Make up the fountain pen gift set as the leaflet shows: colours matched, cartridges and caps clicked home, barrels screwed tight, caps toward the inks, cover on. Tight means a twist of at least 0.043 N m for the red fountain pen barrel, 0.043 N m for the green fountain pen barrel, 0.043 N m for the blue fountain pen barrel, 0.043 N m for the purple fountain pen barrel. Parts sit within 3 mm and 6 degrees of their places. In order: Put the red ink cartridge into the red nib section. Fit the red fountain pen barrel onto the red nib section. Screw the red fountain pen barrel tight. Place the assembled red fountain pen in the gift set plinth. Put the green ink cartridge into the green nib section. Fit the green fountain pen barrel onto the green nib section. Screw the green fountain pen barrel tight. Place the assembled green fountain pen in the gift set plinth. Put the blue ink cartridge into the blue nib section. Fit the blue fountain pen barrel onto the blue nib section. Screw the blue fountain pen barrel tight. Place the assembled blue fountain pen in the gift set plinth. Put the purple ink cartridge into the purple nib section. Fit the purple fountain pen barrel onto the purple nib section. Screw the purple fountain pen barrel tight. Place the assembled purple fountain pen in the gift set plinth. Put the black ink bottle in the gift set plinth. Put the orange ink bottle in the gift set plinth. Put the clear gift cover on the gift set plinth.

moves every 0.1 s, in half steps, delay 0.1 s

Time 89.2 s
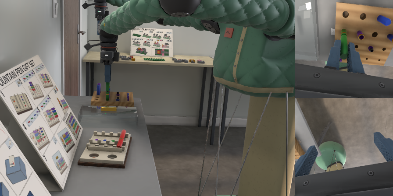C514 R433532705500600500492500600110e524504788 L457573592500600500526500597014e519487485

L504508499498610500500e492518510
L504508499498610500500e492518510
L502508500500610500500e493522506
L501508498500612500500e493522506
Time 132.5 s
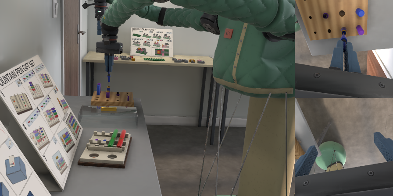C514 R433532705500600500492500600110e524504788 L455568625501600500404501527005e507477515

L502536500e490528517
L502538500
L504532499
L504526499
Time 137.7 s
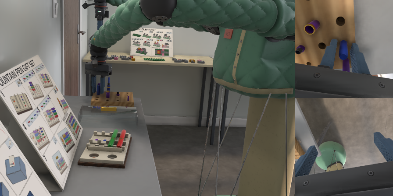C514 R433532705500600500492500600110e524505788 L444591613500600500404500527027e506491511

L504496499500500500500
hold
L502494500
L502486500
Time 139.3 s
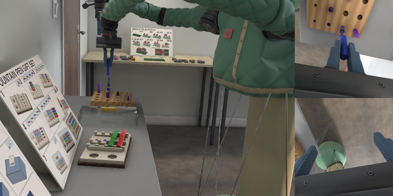C514 R433532705500600500492500600110e524505788 L454563625500600500401500489014e508471515

hold
L503496497500500500500
L502496500
L502498501
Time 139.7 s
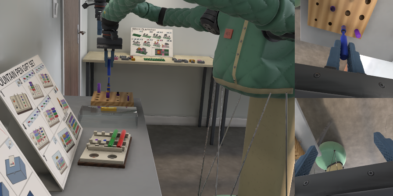C514 R433532705500600500492500600110e524505788 L455563625500600500401500488014e508471515

L502504500
L504510499
L504524499
L502536500
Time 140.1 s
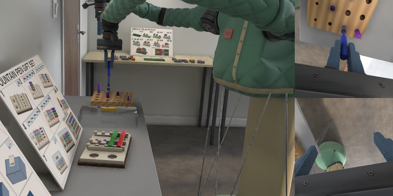C514 R433532705500600500492500600110e524505788 L455566625500600500401500488014e508473515

L501538498
L501530498498502500500
L504520499500516500500
L504512501500536500500e492524510
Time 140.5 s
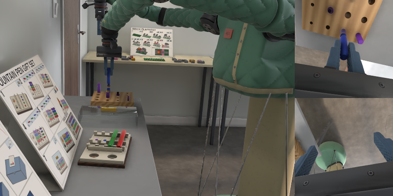C514 R433532705500600500492500600110e524505788 L455573625500600500400500493014e507478516

L504508499500566500500e494522508
L504508499500594500500e493530506
L502508500500608500500e493538504
L502508500500614500500e493538504
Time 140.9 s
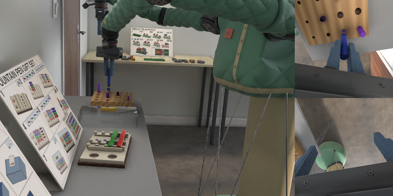C514 R433532705500600500492500600110e524504788 L455573625500600500410500544014e506479515

L503508497500612500500e494536501
L503508497500610500500e494538501
L504508499500614500500e495534503
L504508499500610500500e494530508
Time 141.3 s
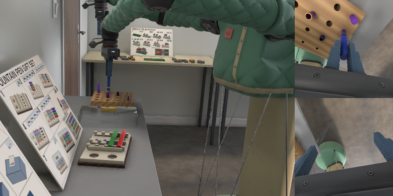C514 R433532705500600500492500600110e524504788 L455573625500600500483500599014e506485514

L503508497500610500500e494528508
L503508497500614500500e494530508
L503508497500612500500e495528505
L503508497498612500500e494526510
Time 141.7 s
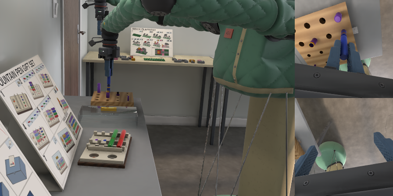C514 R433532705500600500492500600110e524504788 L455573625500600501553500585014e506487513

L504508499498610500500e494528510
L504508499498610500500e493524514
L503508497498610500500e495520512
L503508497500612500500e496524507
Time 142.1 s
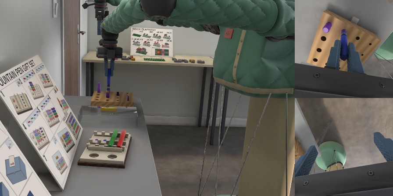C514 R433532705500600500492500600110e524505788 L455573625500600500600500509014e506490512

L501508498500612500500e496524507
L501508498498612500500e495520512
L504508499498612500500e495520512
L504508499500614502500e495520512
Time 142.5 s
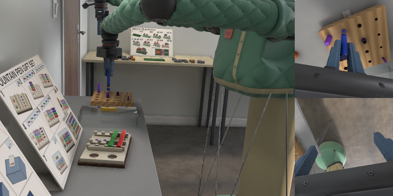C514 R433532705500600500492500600110e524505788 L455573625500600500581500441014e506492512

L503508497500614502500e497520505
L503506497500610500500e495522512
L501508498500612500500
L502506500500614500500e496518509
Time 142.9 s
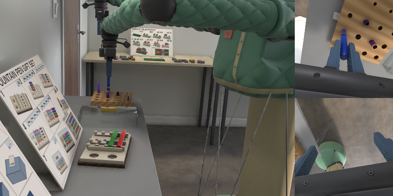C514 R433532705500600500492500600110e524505788 L455573625500600500510500401014e506493511

L502506500500612502500
L504506499500610502500e495516512
L504504499500604502500
L502502500500574500500
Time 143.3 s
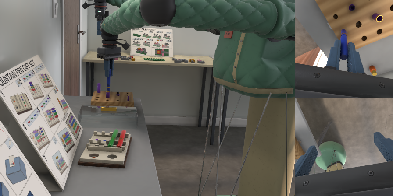C514 R433532705500600500492500600110e524504788 L455573625500600500427500432014e506495511

L502496500500536500500
L504496499500512500500
L504496499500504502500
hold
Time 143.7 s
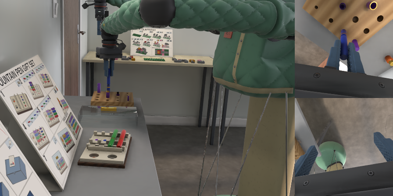C514 R433532705500600500492500600110e524504788 L455573625500600500417500444014e506496511

hold
L501494498500498500510
L501494498500492500507
L502494500500466500500e496498511
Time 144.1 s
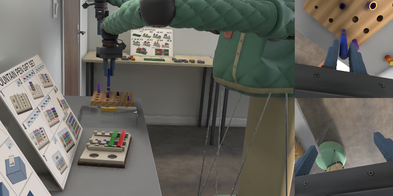C514 R433532705500600500492500600110e524504788 L455573625500600500418500443024e506496511

L504496499500438500500
L504496499500414500500e495502514
L504498499500396500500
L502498500500390500500e496500511
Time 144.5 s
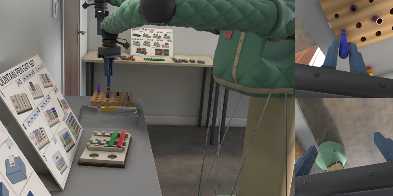C514 R433532705500600500492500600110e524504788 L455573625500600500455500410021e506494511

L502498500500388500500
L502496500500390502500e495502514
L502496500500390502500e495500514
L504498499500388500500
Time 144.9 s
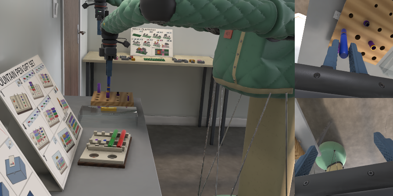C514 R433532705500600500492500600110e524505788 L455573625500600500537500407021e506493511

L504498499500390500500e496498511
L502498500500388500500
L502496500500390500500e494496518
L504498499500386500500
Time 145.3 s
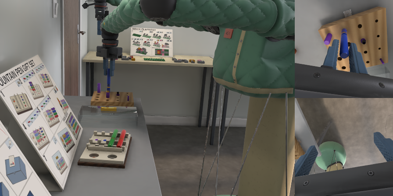C514 R433532705500600500492500600110e524504788 L455573625500600500597500475021e506490512

L504496499500390500500e496498511
L504498499500390500500
L502498500500388500500e495494515
L501498498500390500500
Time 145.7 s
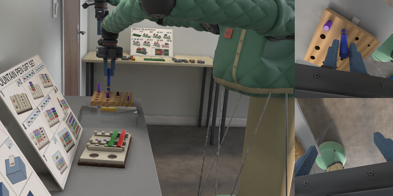C514 R433532705500600500492500600110e524504788 L455573625500600500584500555021e506488513

L501496498500388500500e495494515
L504498499500390500500
L502496500500388500500e495494515
L502498500500388500500
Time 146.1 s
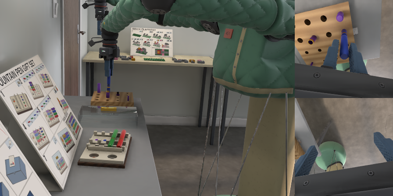C514 R433532705500600500492500600110e524504788 L455573625500600500516500599021e506485514

L502496500500388500500e496490517
L504498499500388500500
L504496499500390502500e497492513
L503498497500390502500
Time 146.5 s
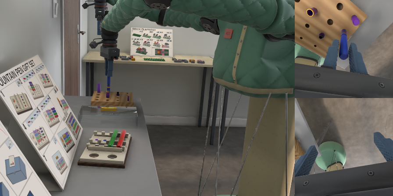C514 R433532705500600500492500600110e524504788 L455573625500600500437500578021e506481515

L501496498500388500500e496486519
L502498500500388500500
L502496501500400500500
L504498499500420500500e496494517
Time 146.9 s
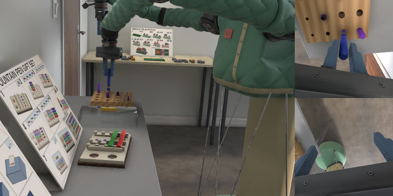C514 R433532705500600500492500600110e524505788 L455573625500600500401500516021e507477516

L503496497500452500500
hold
hold
L502498500500500502479
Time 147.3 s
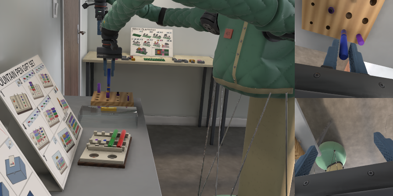C514 R433532705500600500492500600110e524505788 L455573625500600500401500487021e507474517

hold
L502496500500500500500
hold
hold
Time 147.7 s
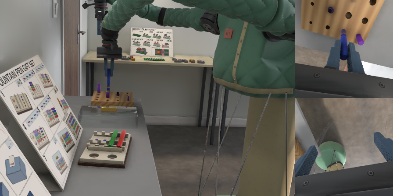C514 R433532705500600500492500600110e524505788 L455573625500600500401500487014e507474517

L504502499500502500500
L504506499500508500500
L504506499500536500500
L504508499500570500500e493532504
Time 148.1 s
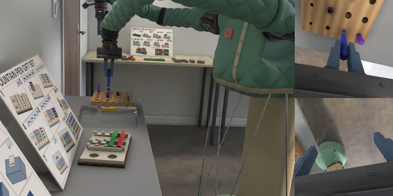C514 R433532705500600500492500600110e524504788 L455574625500600500400500498014e507476517

L501508498500596500500e493534504
L501508498500606500500e492538502
L504508499500610500500e494538499
L504508499500612500500e493538504
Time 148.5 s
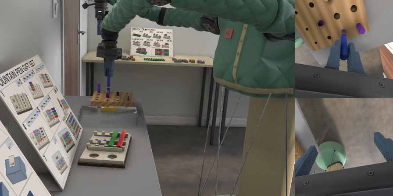C514 R433532705500600500492500600110e524504788 L455574625500600500427500568014e506480515

L503508497500612500500e493534506
L503508497500614500500e493532506
L503508497500614500500e493534506
L503508497500614500500e495532503
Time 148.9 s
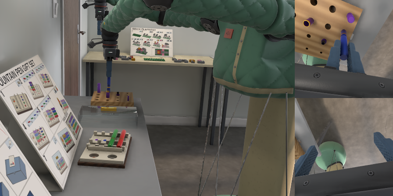C514 R433532705500600500492500600110e524504788 L455574625500600500501500600014e506484514

L503508497500614500500e494530508
L503508497498612500500e493528512
L503508497498612500500e493528512
L503508497498612500500e494526510
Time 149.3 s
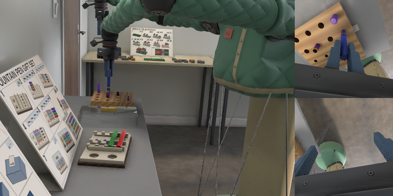C514 R433532705500600500492500600110e524504788 L455574625500600500576500566014e506487513

L503508497500614500500e494524510
L503508497500612500500
L501508498498610500500
L503508497498608500500e495520512
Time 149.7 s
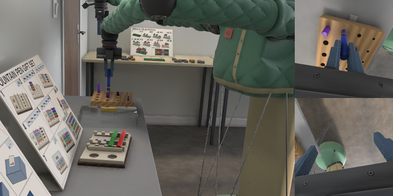C514 R433532705500600500492500600110e524504788 L455574625500600501600500499014e506490512

L503508497500610500500e495518512
L503508497500610502500e496522507
L501506498499608502500e495522512
L502508500498608500500
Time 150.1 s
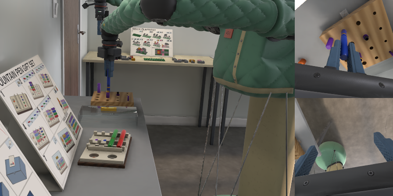C514 R433532705500600500492500600110e524504788 L455574625500600500561500421014e506492512

L502508500500610500500e495522512
L503506497500608502500e497514505
L503508497500608502500
L503508497500608502500e496516509
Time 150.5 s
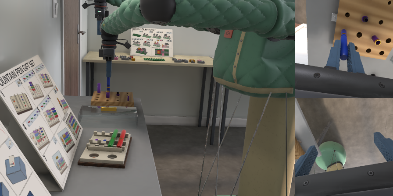C514 R433532705500600500492500600110e524504788 L455574625500600500494500400014e506493512

L502506500500606500500e498514507
L502506500500606500500
L502504500500586500500
L504498499500550502500e498508507
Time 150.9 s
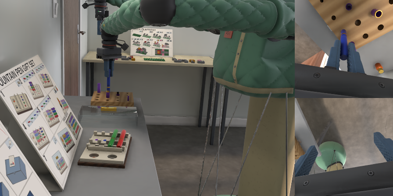C514 R433532705500600500492500600110e524504788 L455574625500600500422500437014e506496511

L504496499500520502500
hold
hold
hold
L501494498500498500510
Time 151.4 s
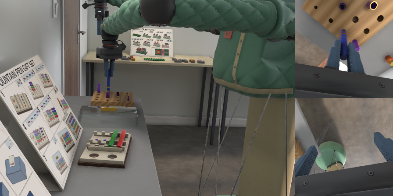C514 R433532705500600500492500600110e524505788 L455574625500600500417500444014e506495511

L501494498500492500507
L502494500500466500500
L504496499500438500500e495502514
L504496499500414500500
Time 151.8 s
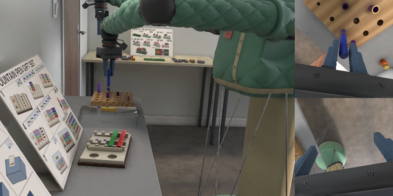C514 R433532705500600500492500600110e524505788 L455573625500600500428500430021e506495511

L502496500500398502500e495502514
L502498500500390502500
L504498499500388500500e496498511
L504498499500388500500
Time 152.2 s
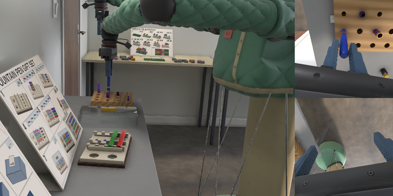C514 R433532705500600500492500600110e524505788 L455573625500600500508500400021e506493511

L502496500500392500500e496498511
L502498500500390500500
L501498498500390500500e496498511
L504498499500386500500
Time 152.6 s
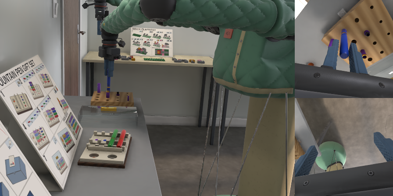C514 R433532705500600500492500600110e524505788 L455574625500600500579500438021e506491512

L504496499500390500500e496498511
L504498499500390500500
L502496500500388500500e495494515
L502498500500388500500
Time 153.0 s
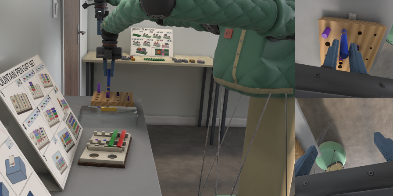C514 R433532705500600500492500600110e524505788 L455574625500600500599500517021e506488512

L502496500500388500500e495494515
L504498499500388500500
L504496499500388500500e495494515
L503498497500388500500
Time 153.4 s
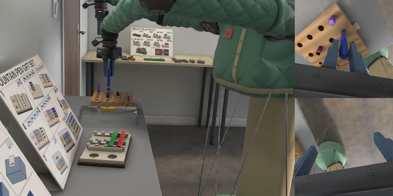C514 R433532705500600500492500600110e524505788 L455574625500600500554500584021e506485513

L501496498500388500500e495494515
L502498500500390500500
L502496500500388500500e496490517
L504498499500388500500
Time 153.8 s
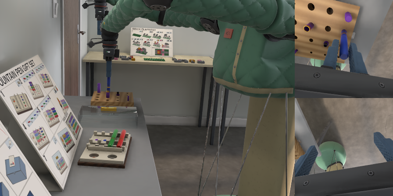C514 R433532705500600500492500600110e524504788 L455574625500600500474500597021e506482515

L501496498500388500500e497488515
L502498500500388500500
L502496500500390500500e496488519
L504498499500390500500
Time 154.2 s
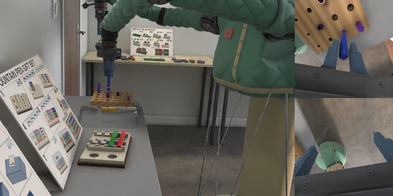C514 R433532705500600500492500600110e524504788 L455574625501600500416501554021e506478516

L504496499500404502500e496488519
L504496499500418502500
L502496500500450500500
L502498500500482500500
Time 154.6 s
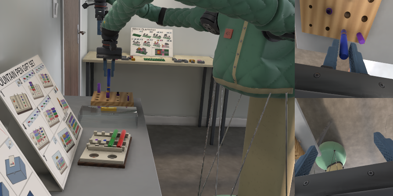C514 R433532705500600500492500600110e524505788 L455574625500600500401500488021e507473518

hold
hold
L503496497500500500479
hold
hold
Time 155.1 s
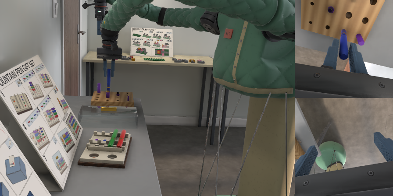C514 R433532705500600500492500600110e524505788 L455574625500600500401500487014e507473518

hold
L502498500
L502502500500502500500
L504506499500506500500
L504506499500536500500e492522510
